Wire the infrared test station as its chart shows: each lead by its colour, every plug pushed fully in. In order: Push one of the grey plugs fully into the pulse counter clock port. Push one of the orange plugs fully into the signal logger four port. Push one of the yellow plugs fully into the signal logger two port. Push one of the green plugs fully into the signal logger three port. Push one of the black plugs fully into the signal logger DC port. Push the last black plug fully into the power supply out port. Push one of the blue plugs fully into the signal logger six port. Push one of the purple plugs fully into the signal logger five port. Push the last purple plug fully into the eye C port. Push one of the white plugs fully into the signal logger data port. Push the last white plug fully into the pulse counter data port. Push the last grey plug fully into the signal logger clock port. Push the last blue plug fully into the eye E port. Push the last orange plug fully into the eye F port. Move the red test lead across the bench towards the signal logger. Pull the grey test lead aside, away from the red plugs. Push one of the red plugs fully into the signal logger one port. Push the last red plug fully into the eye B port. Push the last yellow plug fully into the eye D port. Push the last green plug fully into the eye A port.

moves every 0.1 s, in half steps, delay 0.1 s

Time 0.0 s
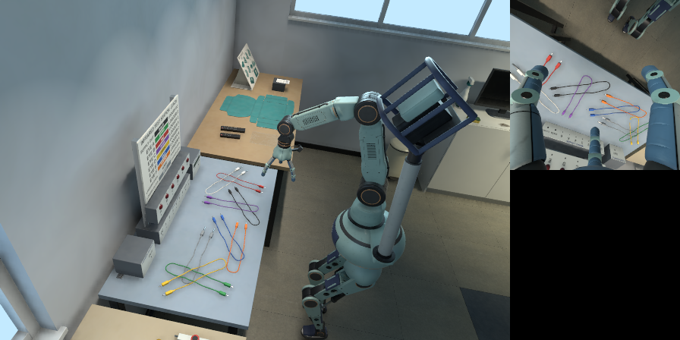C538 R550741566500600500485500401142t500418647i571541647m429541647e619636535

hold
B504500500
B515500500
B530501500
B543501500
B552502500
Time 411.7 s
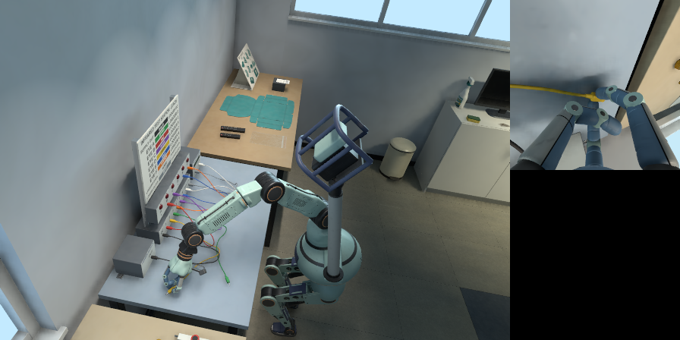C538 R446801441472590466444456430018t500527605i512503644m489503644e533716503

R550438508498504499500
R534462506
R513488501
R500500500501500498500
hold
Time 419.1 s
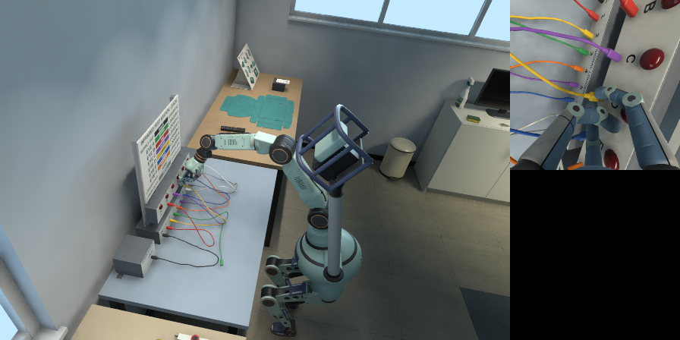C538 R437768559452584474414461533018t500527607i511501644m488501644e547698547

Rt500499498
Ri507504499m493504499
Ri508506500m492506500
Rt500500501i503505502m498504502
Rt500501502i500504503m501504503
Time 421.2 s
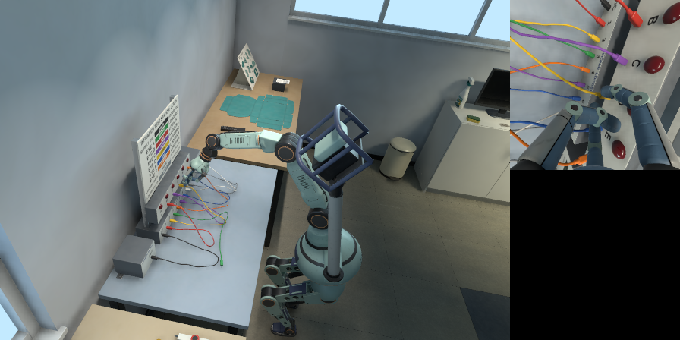C538 R443766558452584474414460531027t500527608i516509647m484509647e552694545

Ri494497499m506497499
hold
hold
hold
Rt500500499
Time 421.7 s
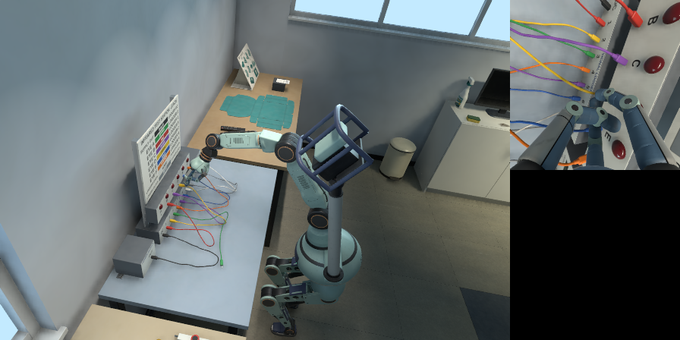C538 R443766558452584474414460531014t500527608i508504647m493504647e552694545

Rt500500498
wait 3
R497506498t500500501
R495510497t500500502
R491508499
R490502501t500500498
R489498502
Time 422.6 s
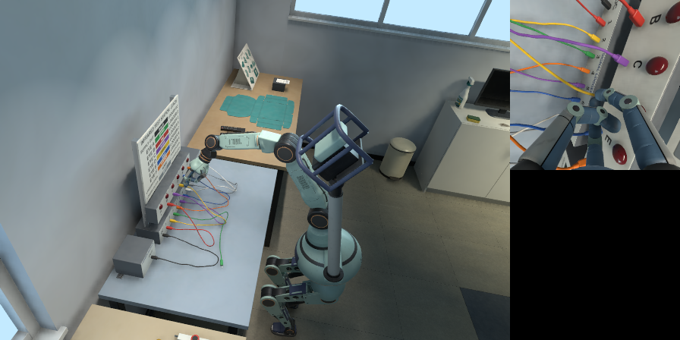C538 R442767558452584474414460531013t500527608i507504647m493504647e551695546

R485498505i499502500
R482498505i499505501m502505501
R483498504i498510502m502510501
R484502502i498515503m502515502
R484504502t500500501i500517504m500516503
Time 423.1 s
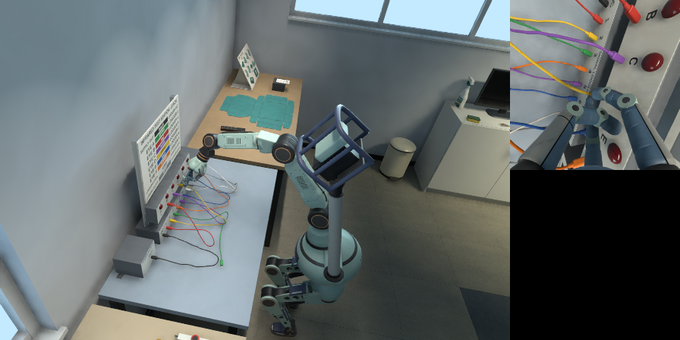C538 R440766559453584474413461531012t500527605i507498645m493498645e549697546

Rt500500502i502518505m499517504
Ri500505501m501505501
Ri500508502m502507502
Rt500500498i500511501m502510502
R493504500i500516502m503515503
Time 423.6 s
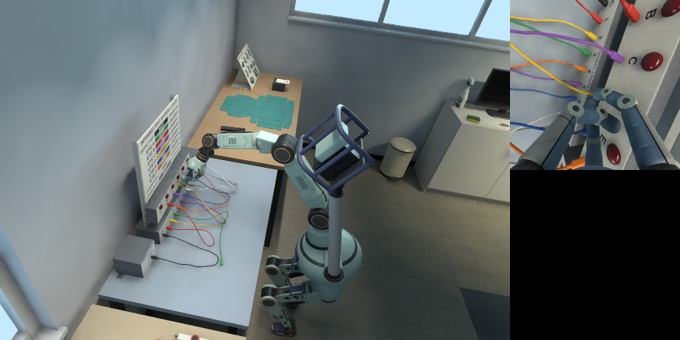C538 R439766559453584474413461531012t500527607i507499646m492499645e548697547

R507502497i501517503m501516504
R518498497499500502500i501517504m499517504
R509478515
R494458534t500500501i499493499m500494497
R493470529i498488497
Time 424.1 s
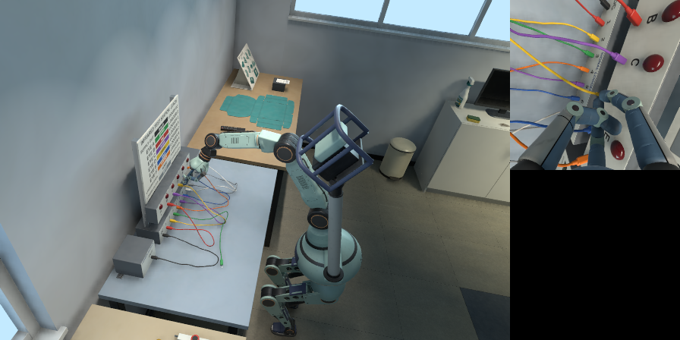C538 R442764560452584474414460531023t500527605i508514649m493514649e551695546

Rt500500502i498489497m500490497
Rt500500502
Rt500500502i499500500
Ri507505500m493505500
Rt500500498
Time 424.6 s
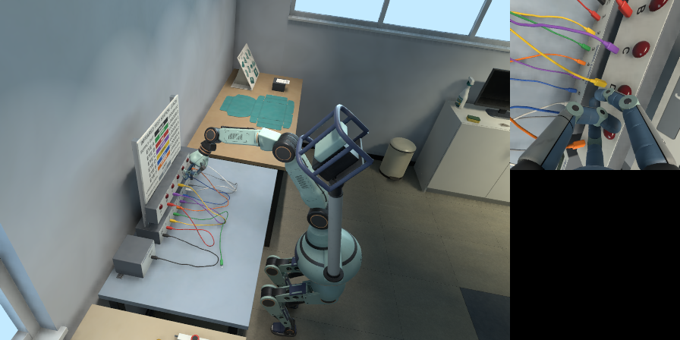C538 R441761563452584474414460531013t500527607i507504647m492504646e550696548

Ri507505499m493505499
Ri509505500m492505500
hold
Rm495503501
hold
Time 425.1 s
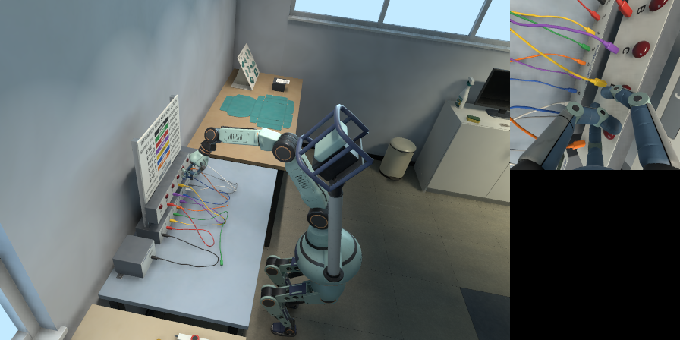C538 R441761563452584474414460531029t500527605i517510646m483510646e551696548

Rt500500501
hold
Rt500500502
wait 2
R519496489503494499500
R542494472507486500500
R556498450512468500500
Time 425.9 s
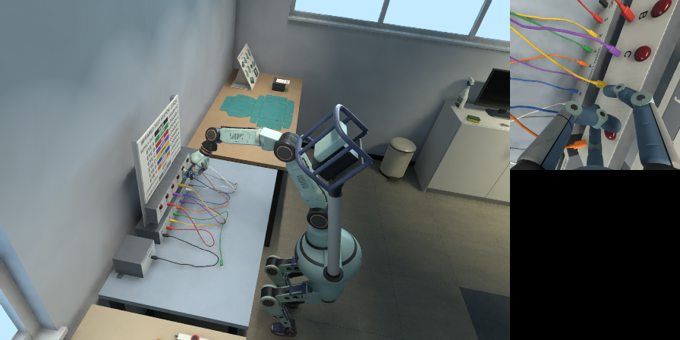C538 R444760561453584474413460528033t500527607i520511646m480512646e552695547

R559508434517454499500
R558516425520446499500
R554518420517444499500
R550522418514444500500
R548524417514444500500
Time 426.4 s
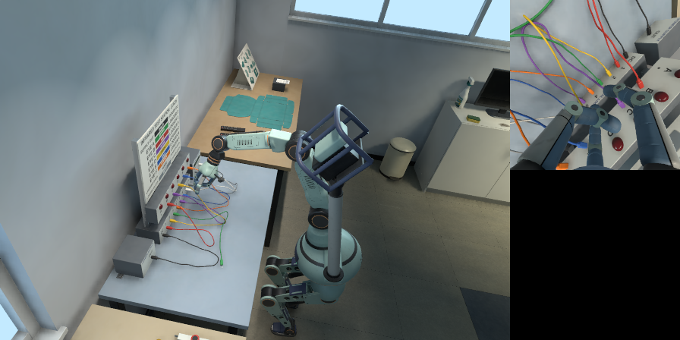C538 R460763542466589469411459480033t500527607i520511646m480512646e562688540

R544526417512444500500
R544528417511444502500
R542530415508442503500
R541530417505442503500
R539532418502444504500
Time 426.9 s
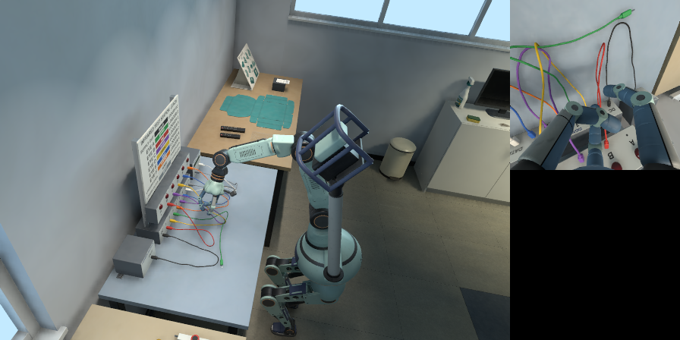C538 R472771519481592465436461433033t500527607i520511646m480512646e565686536

R539532418502444504500
R537534417501444506500
R537538417498444506500
R536544418496442507500
R534546422494444506500
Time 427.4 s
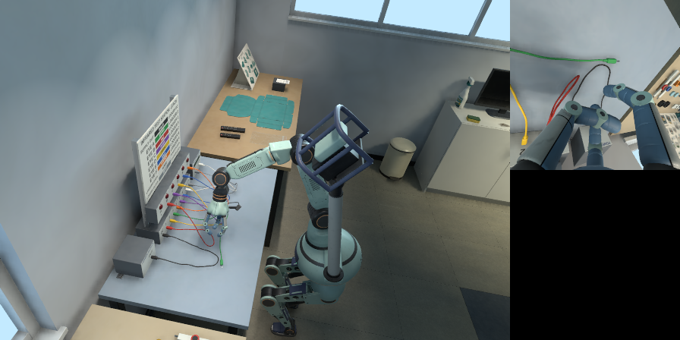C538 R482780498495592461476461411033t500527607i520511646m480512646e563687532

R527546432494448506500
R521544445492456505500
R514538466493474503500
R508530484496490502500
R503516495
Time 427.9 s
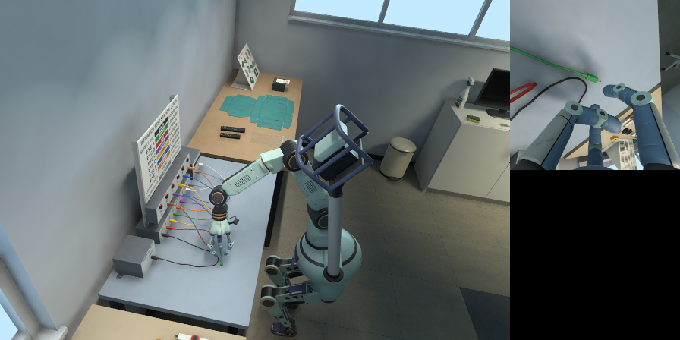C538 R489792481508590457517456412033t500527607i520511646m480512646e555691527

R501506498500500500500
hold
hold
hold
R505506492500508500500
R509516482500514500500
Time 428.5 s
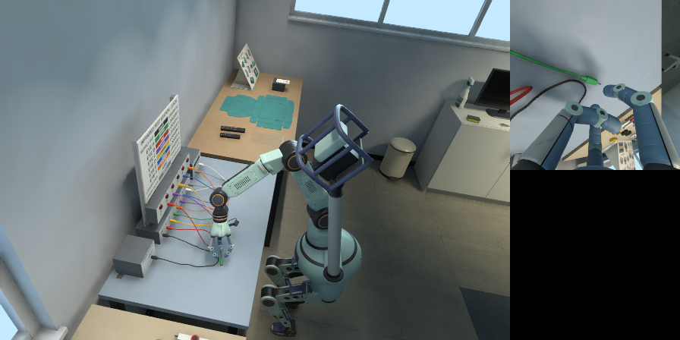C538 R489794481509590457518456412033t500527607i520511646m480512646e554692527

R510530485500512500500
R505544492500508500500
R502540497
R501526498
R502516501
